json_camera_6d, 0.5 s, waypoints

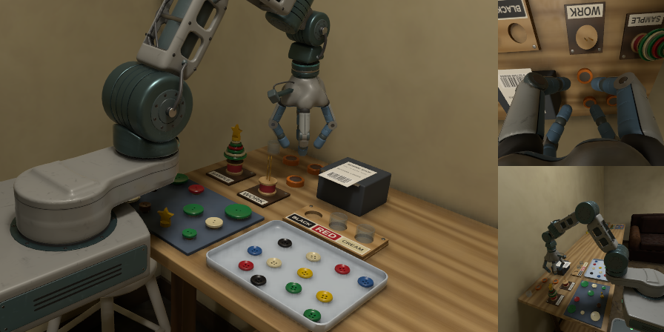R 120 -57 1265, 0 88 47, 3 -47 88, 54, tips 0 -37 158, 36 0 158, 0 36 158, -36 0 158. Base. Camera 560, 6 -91 -40
{"arm": {"position": [0.120, -0.057, 1.265], "rotation": [-0.999, -0.016, 0.030, 0.034, -0.473, 0.880], "gripper": 0.054, "thumb": [0.000, -0.037, 0.158], "index": [0.036, 0.000, 0.158], "middle": [0.000, 0.036, 0.158], "ring": [-0.036, 0.000, 0.158]}, "base": [0.000, 0.000, 0.000]}

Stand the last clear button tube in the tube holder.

{"arm": {"position": [0.075, -0.121, 1.431], "rotation": [-0.999, 0.047, 0.027, -0.003, -0.552, 0.834], "gripper": 0.054, "thumb": [0.000, -0.037, 0.158], "index": [0.037, 0.000, 0.158], "middle": [0.000, 0.037, 0.158], "ring": [-0.037, 0.000, 0.158]}, "base": [0.000, 0.000, 0.000]}
